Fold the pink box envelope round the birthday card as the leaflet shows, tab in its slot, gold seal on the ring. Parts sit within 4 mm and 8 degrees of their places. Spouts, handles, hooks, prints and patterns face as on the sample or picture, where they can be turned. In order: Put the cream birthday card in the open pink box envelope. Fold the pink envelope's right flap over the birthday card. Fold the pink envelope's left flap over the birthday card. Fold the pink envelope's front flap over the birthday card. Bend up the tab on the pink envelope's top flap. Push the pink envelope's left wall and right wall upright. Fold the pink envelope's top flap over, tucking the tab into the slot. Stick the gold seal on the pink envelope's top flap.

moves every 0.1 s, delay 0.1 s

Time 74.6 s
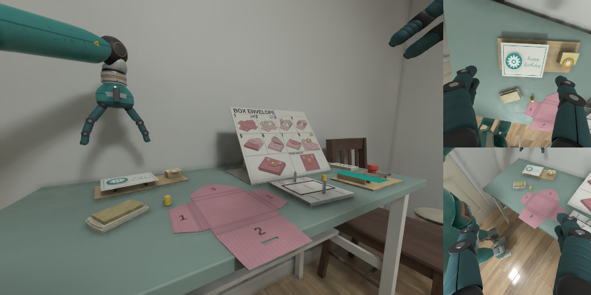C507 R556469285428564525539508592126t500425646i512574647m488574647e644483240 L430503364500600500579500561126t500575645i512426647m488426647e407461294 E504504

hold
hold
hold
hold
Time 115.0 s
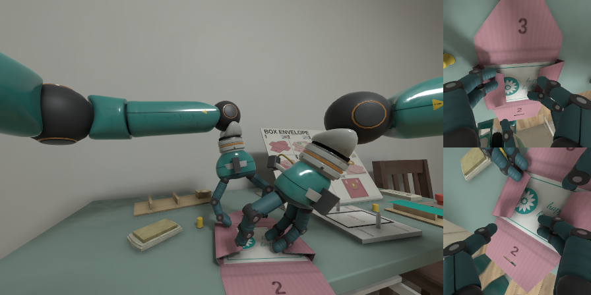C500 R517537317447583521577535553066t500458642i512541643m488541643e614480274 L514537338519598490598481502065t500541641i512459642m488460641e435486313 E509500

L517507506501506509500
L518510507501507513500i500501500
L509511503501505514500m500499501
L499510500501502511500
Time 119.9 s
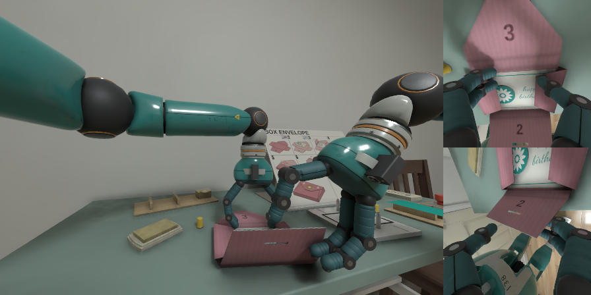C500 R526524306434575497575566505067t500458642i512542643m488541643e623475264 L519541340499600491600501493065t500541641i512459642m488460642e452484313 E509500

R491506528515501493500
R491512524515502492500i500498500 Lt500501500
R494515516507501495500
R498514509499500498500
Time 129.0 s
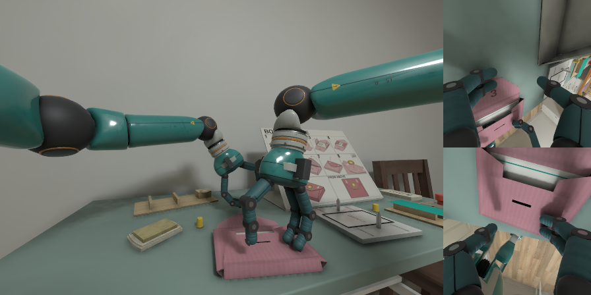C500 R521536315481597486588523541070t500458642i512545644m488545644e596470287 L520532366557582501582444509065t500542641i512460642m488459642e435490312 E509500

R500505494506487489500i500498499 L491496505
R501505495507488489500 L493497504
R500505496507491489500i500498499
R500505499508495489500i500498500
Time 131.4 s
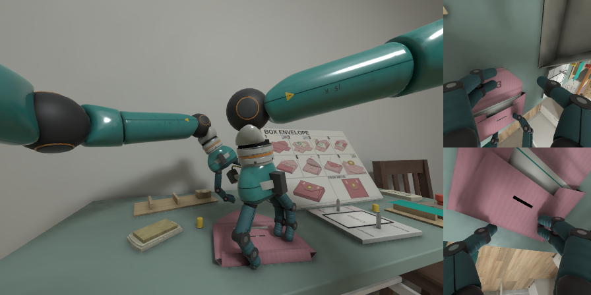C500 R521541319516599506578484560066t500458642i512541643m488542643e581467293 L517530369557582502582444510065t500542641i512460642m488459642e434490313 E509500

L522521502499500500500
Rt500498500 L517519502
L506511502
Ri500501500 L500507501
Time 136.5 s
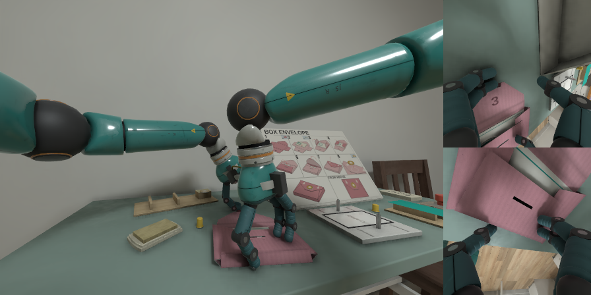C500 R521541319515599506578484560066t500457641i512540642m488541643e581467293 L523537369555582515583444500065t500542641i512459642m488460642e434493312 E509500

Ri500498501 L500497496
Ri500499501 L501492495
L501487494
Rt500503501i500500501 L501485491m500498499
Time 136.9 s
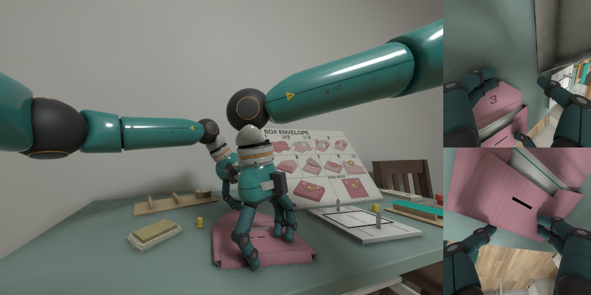C500 R521541319516599506578484561066t500457641i512539642m488541643e581467293 L523533368556582516583444500067t500542641i512459642m488457643e432491312 E509500

L502485489
Ri500501501 L502486486m500499499
Rt500503501 L502488484
R501500500499502502500i500501501 L503492483
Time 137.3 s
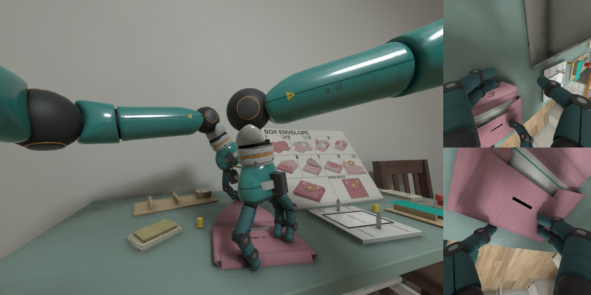C500 R521541319516599506578484561066t500458642i512540643m488541643e581467293 L523526365555582516583444499066t500542641i512459642m488459641e430488312 E509500

R501497498496502505500t500503500i500501501 L502494486
R501494499494502508500 L498494497m500497501
R501493500493502510500i500501500 L494494510
R500494501492506511500i500501500 L491504518
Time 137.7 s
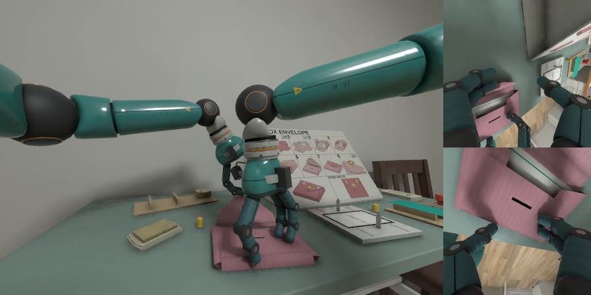C500 R521539318507600499580495560064t500460642i512540644m488541643e584467292 L522523363555582515583444500066t500542641i512459642m488458642e429487312 E509500

R499496502492510511500t500499500 L490518519m500501500
R500496502493512511500t500498500i500501500 L491528513m500502500
R500496501493513512500 L493528507
R500497501494513512500t500498500 L496518503
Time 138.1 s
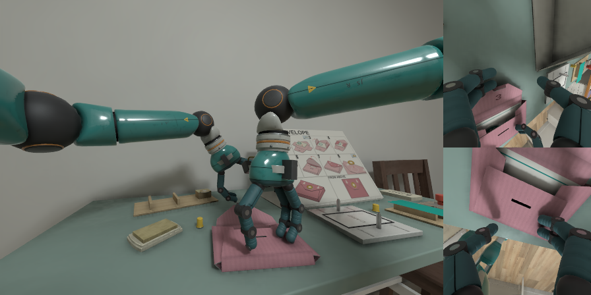C500 R521536319486598487588518544066t500459642i512542643m488541643e593471289 L518533369555582514583444501066t500542641i512459642m488458642e430491312 E509500

R501497501494513512500 L499506501
R502497501495513512500e518506490
R502497502495513513500
R502497501496513513500
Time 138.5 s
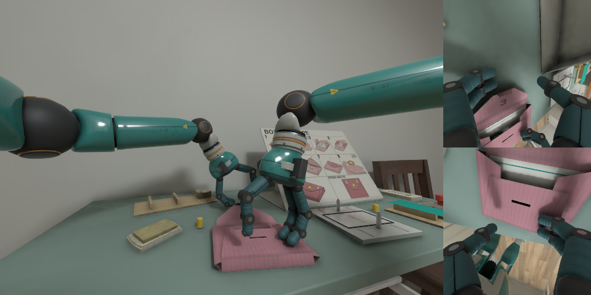C500 R521535319465593485589538525067t500458642i512541643m488541643e601474284 L518534370556582515583444501066t500542641i512459642m488459642e429491311 E509500

R502498501497513513500i500500499
R502499501497512513500
R503501501498512512500
R503503501499507508500i500501500
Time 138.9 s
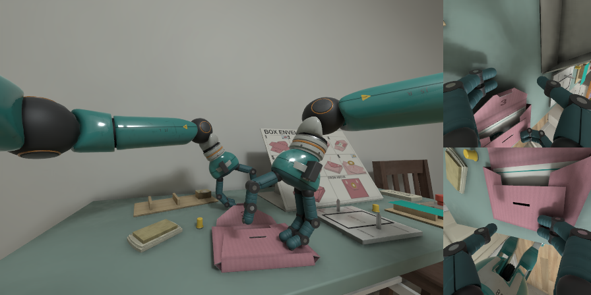C500 R522534320446584490584555506066t500458642i512540642m488541643e610479278 L518534370555582514583444501066t500542641i512459642m488459642e429492311 E509500

R502504500
R501505500i500503501
Rm500501501
hold
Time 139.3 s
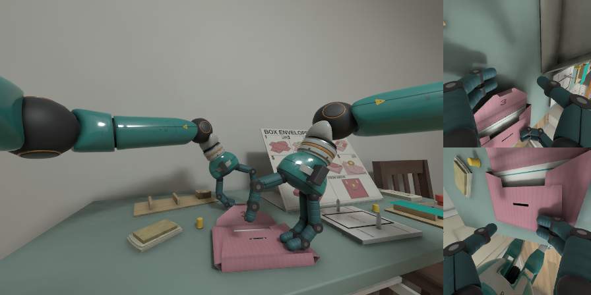C500 R522534321443582491582557504065t500458642i512539642m488540642e611480277 L518534370555582515583444501066t500542641i512459642m488459642e429492311 E509500

Ri500505501m500502501
Rm500503501
Ri500506501
Rm500504501 L500499500t500504505i500496505m500496505
Ri500507501 L500495500t500512505i500488505m500489505
L500489501t500520504i500480504m500485503
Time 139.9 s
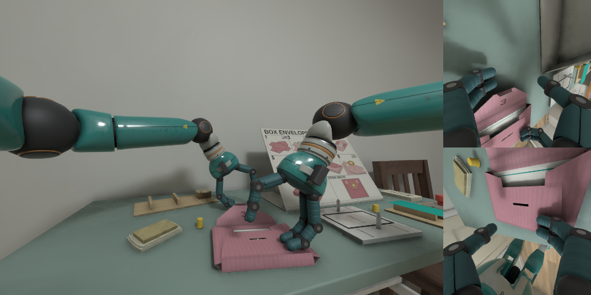C500 R522534321444582491582557505065t500458642i512539643m488540643e611480277 L518533370555582514583444501076t500547645i512454646m488454646e429491312 E509500

Ri500507501m500504501 L500483501t500524501i500481502m500478501
Ri500508501m500504501 L500482500t500520500i500480500m500478500
Rm500505501 L500489495498500504500i500485499
L500498489495501508500t500506500m500492499
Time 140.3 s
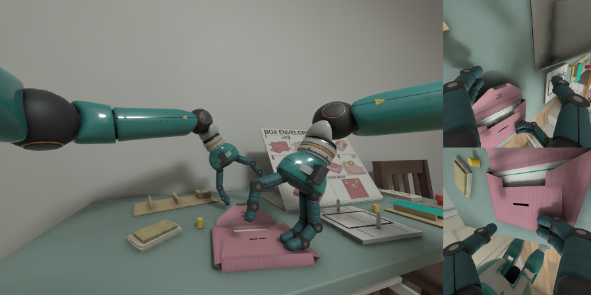C500 R522534321444582491582557505066t500458642i512540643m488540643e611480277 L517527369553583514584446502126t500572646i512429647m488429647e430487312 E509500

Ri500508501 L501502483492501511500t500504500
L500503480491500514500t500502500
Ri500508501m500505501 L500503479491500515500
L500503479491501515500
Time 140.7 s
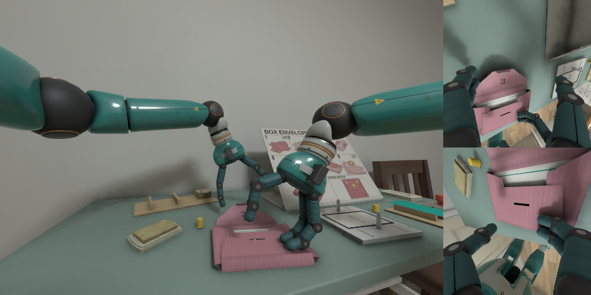C500 R522534321443582491582557505066t500457642i512540643m488541643e611480277 L517528360536593502593464507126t500575646i512425646m488426646e437482314 E509500

Ri500508501 L501503478491501515500
Ri500508500 L501503479491500515500
L501503480490501515500
Rm500505501 L501504481491501514500
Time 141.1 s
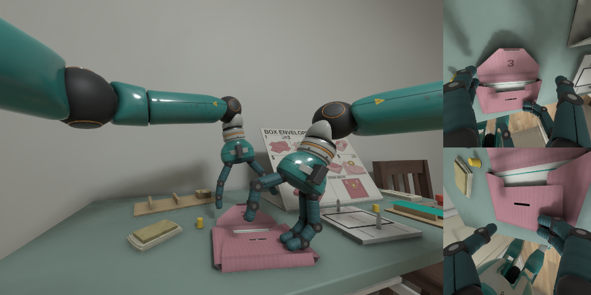C500 R522534321443582491582557505066t500457642i512541643m488541643e611480277 L517530350514598488599487509126t500575646i512425646m488426646e448479314 E509500

Ri500508500 L501506476493500512500
L501508471494500509500
Ri500508500 L502510470
L502511474499500501500
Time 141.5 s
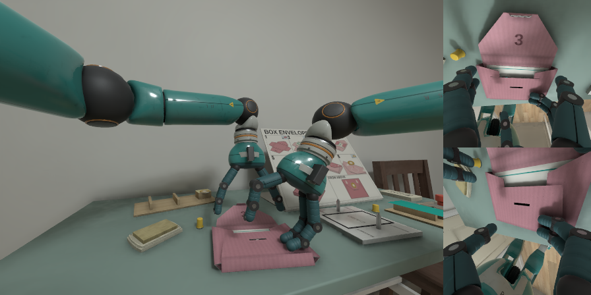C500 R522534321443582491582557505067t500457642i512541643m488541643e611480277 L517533338502598480600500509126t500575646i512425646m488426646e451480314 E509500

L501507484
L501503495
L501501500
hold
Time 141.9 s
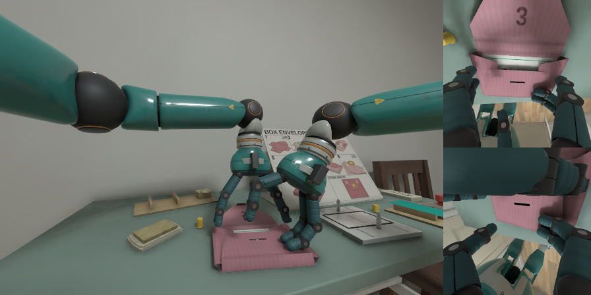C500 R522534321443582491582557505067t500457642i512542643m488541643e611480277 L517535334501598480600501510126t500575646i512425646m488426646e449481314 E509500

hold
Rm500506500
hold
Lt500504497i500496498m500495498
Lt500514491i500486493m500486493
Lt500522484i500478486m500477486
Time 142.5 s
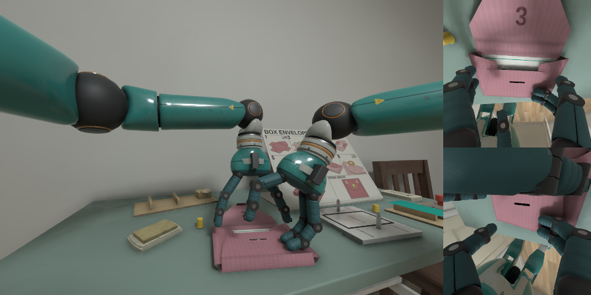C500 R522534321443582491582557505067t500457642i512542643m488541643e611480277 L518535334502598480600500509126t500580643i512421644m488421644e449482314 E509500

Ri500506501 Lt500523482i500477484m500477484
Lt500515487i500484488m500484488
hold
Lm500496497
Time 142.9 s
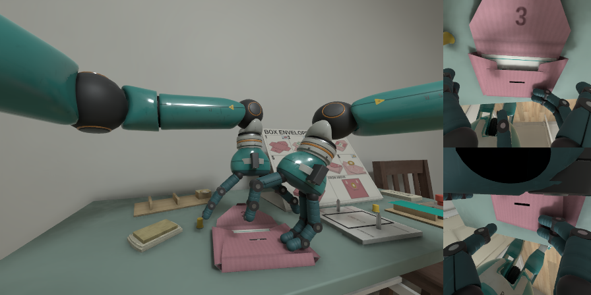C500 R522534321443582491582557505067t500457642i512542643m488541643e611480277 L518535334502598480600500509126t500601626i512399630m488400630e449482314 E509500

hold
L500501500
L500506500500501501500
L500513500
L501518500
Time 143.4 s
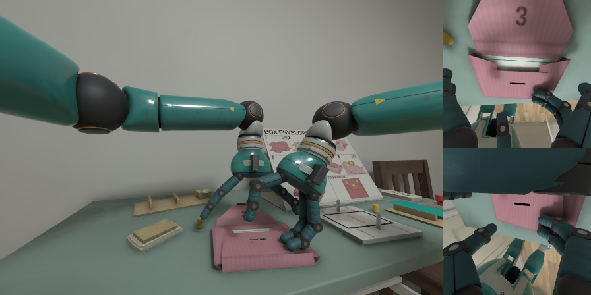C500 R522534321443582491582557505067t500457642i512542643m488541643e611480277 L518538334501598480600501509126t500602626i512399629m488398628e450483314 E509500

Ri500505501 L500520500
L500518500
L500513500
hold
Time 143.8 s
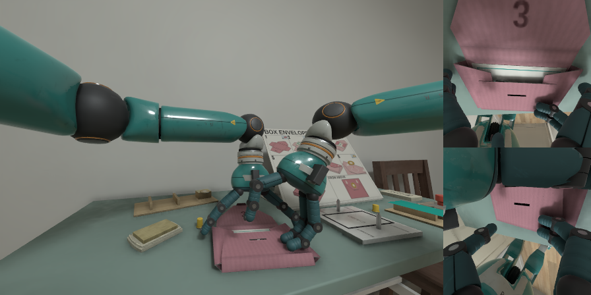C500 R522534321443582491582557505067t500457642i512542643m488541643e611480277 L518545334500598480600501509126t500602626i512399629m488398628e450486313 E509500

L500502501
hold
L500500500
hold
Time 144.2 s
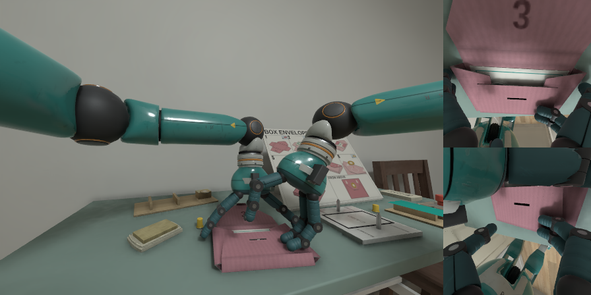C500 R522534321443582491582557505067t500457642i512542643m488541643e611480277 L518546334500598480600501509126t500602626i512399629m488398628e450487313 E509500

Lt500496504i500505503m500505503
R501503499 L500499501500500501500t500488510i500513508m500514508
R501502499 L500498501t500488510i500513508m500513508
R501501499 L500497501t500491507i500512508m500513508
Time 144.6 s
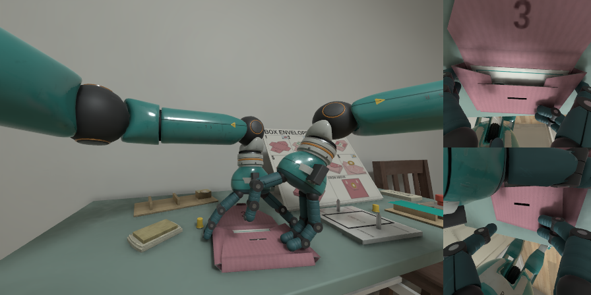C500 R522534321443582491582557505067t500457642i512542643m488542643e611480277 L518545334500598480600502509126t500595632i512406634m488408635e450486313 E509500

R501500499 L500497501t500497502i500502501m500501501
R501500499i500504500m500504501 L500496501t500488507i500508504m500507504
R501500499 L500496501t500478511i500514507m500513507
R501500498i500503500m500502501 L500495501t500476511i500517508m500517507
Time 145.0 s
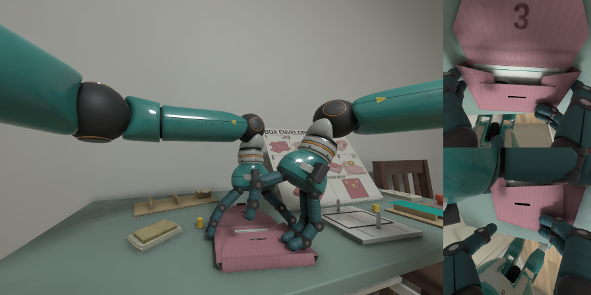C500 R522533320443582491582557504069t500457642i512543643m488544643e611480277 L518543334500598480600502509126t500589636i512412637m488413638e450485313 E509500

R501501498i500502500 L500496500t500475511i500520509m500519508
R500502498i500501500m500501500 L499498500500500500500t500479509i500518507m500517507
R500502498m500500499 L500497501t500479508
R501502498i500501500 L500497501t500477509i500518507m500517507
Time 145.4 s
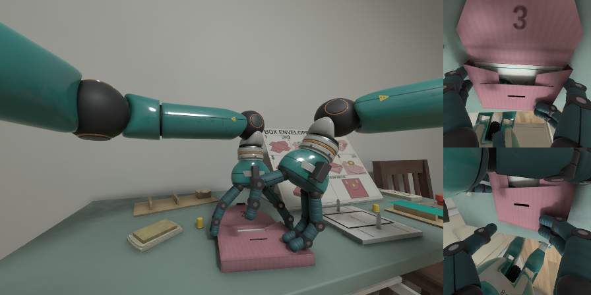C500 R522533319443582491582557505069t500457642i512543643m488543644e612479276 L518542334500598480600502509126t500584639i512417640m488418641e450485313 E509500

R501502498i500501500m500499500 Li500519508m500518507
Ri500501500m500498500 Lt500476509i500520508m500519507
hold
Lt500479508i500518507m500516506
Lt500482507i500516506m500514505
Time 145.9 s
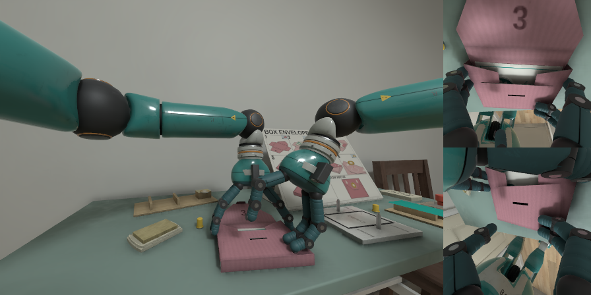C500 R523533319444582491582557505067t500458642i512541643m488542643e612479276 L518541335500598480600502508126t500584640i512417641m488419641e450484313 E509500

Lt500480508i500518507m500516506
Lt500477508i500520507m500518506
L500499500t500476509i500521508m500519507
Lt500474509i500524509m500521508
Ri500502501 L500499501
L500499501
hold
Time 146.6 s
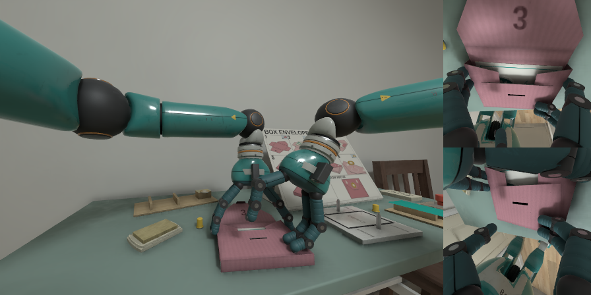C500 R523533319444582491582557505067t500458642i512541643m488542643e612479276 L517541335499598480600502508126t500584640i512417641m488419642e451484313 E509500

hold
hold
R499503499502500500500 L500502500t500487505i500512505m500510504
R500505498504500501500 L500503500t500500499i500500499m500499500
R500505498505500501500 Lt500502499i500498499m500498499
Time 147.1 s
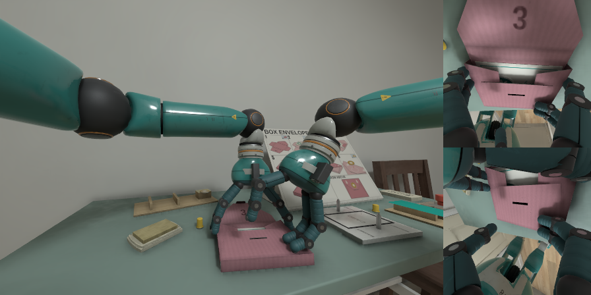C500 R523533319444583493582556506066t500458642i512541643m488541643e613479275 L517541335499598480600503509126t500584640i512417641m488419642e451484313 E509500

R500506498504500501500i500503501 Lt500502499i500498499m500499499
R499505497502500501500 Lm500500499
R499505497i500505501
R499505496
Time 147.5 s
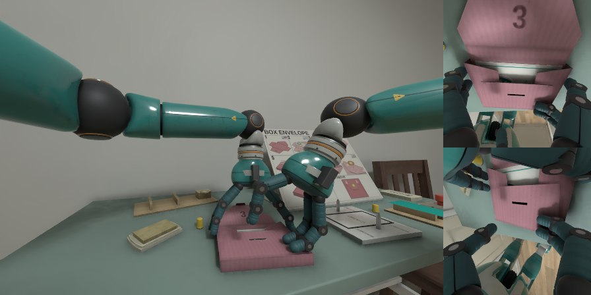C500 R523534319444583497582556509064t500458642i512539643m488539642e614479274 L517542335500598480600502509126t500587638i512414640m488417640e450484313 E509500

R499505495m500504502 Lt500499500
Ri500506501
R499505497i500507500m500505502 L500500500i500501500
Li500503501m500498499
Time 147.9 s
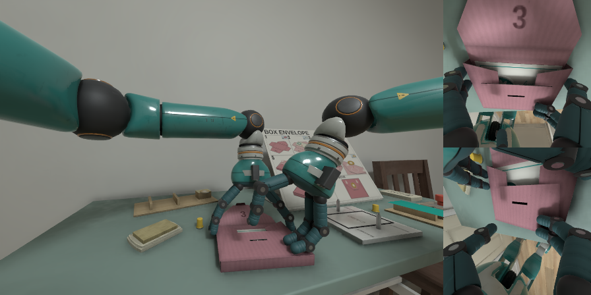C500 R523534318444583497582556510064t500458642i512539643m488539642e614479274 L518542335500598480600502509126t500586638i512414640m488416640e450484313 E509500

Rm500506502 Lt500497502i500506503m500501501
Ri500507500 Lt500492504i500509504m500504502
Rm500507502 Lt500488506i500512505m500509504
Ri500507501 Li500510505m500507503
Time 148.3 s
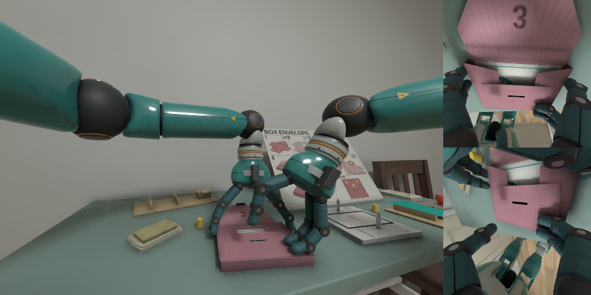C500 R523534317444583497582556509065t500458642i512541643m488539643e614479274 L517541335500598480600502509126t500584639i512417641m488418641e450484313 E509500

Rm500508502 Lt500494503i500507504m500504502
Lt500498501i500504502m500501500
Lt500501500i500503501m500499500
Rm500508502 Lt500502500i500502501
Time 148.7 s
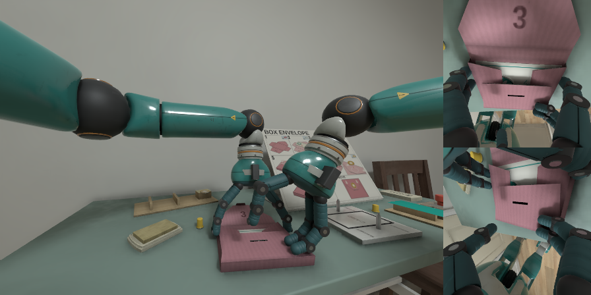C500 R523533317444583497582556509066t500458642i512541643m488540643e614479274 L517541335500598480600502509126t500579642i512420643m488422642e450484313 E509500

Rm500509502 Lt500493503i500508504m500505503
Rm500509501 Lt500481506i500516506m500514505
Ri500507500 L500500501t500475507i500521507m500519506
Rm500510501 L500500501
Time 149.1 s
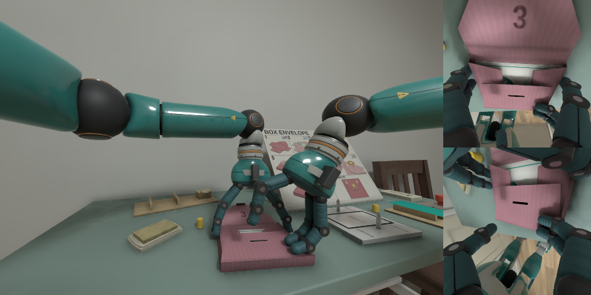C500 R523533317444583497582556509066t500458642i512542643m488540643e614479274 L518541335500598480600502509126t500575644i512424645m488427645e450484313 E509500

R500506499500500501500 Lt500479507i500520506m500514506
Ri500505500 L499502500t500488505i500513504m500506504
Lt500494502i500509502m500502501
Ri500503501m500511502 Lt500501500i500498500m500494498
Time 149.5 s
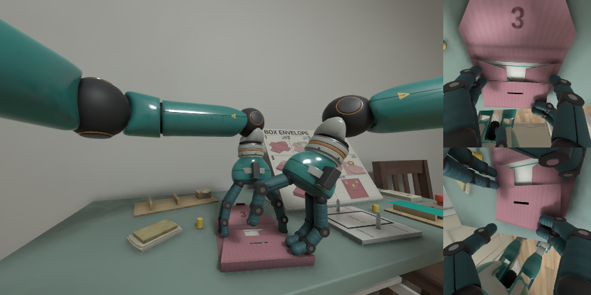C500 R523534317444583497582556509067t500458642i512543643m488540643e614479274 L518540335500598480600501509112t500566649i512435649m488438650e450484314 E509500

Lt500504499i500494499m500491497
Lt500506498i500493498m500490497
Ri500502500m500512501 Lt500506498i500494499m500493498
Lt500501499i500503500m500501500
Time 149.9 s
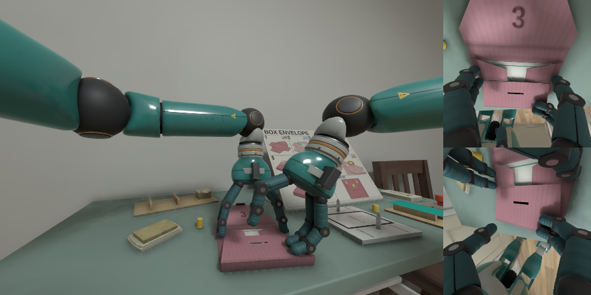C500 R523534317444583497582556509067t500458642i512543643m488540643e615479274 L518541335500598480600502509125t500571647i512429647m488430648e450484314 E509500

Rm500513501 Lt500497500i500506500m500502500
Ri500501500
R499505501m500514501 L500500501t500498501i500502501m500499500
R499504502 L500498501t500500501i500498501m500498500
